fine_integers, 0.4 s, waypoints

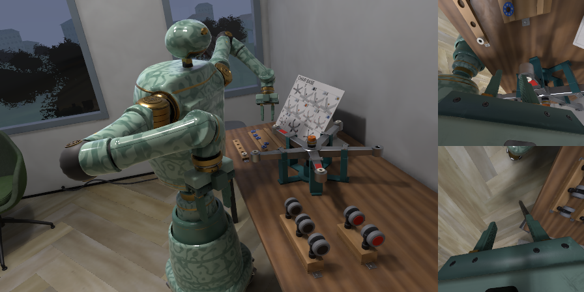R 370 -442 300, 0 0 -100, 42 91 0, 63. L 230 424 204, 9 -47 -88, 99 16 1, 38. Base. Camera 684 -954 737, -44 80 -41, 90 42 -13
37021,-44176,29958,-6755,-30659,-62,6254,22955,42400,20398,17616,20737,-4359,3766,0,0,0

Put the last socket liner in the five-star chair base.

37034,-44169,29961,-6756,-30663,-45,6254,12719,35284,10161,17778,20324,-4716,3766,0,3,0
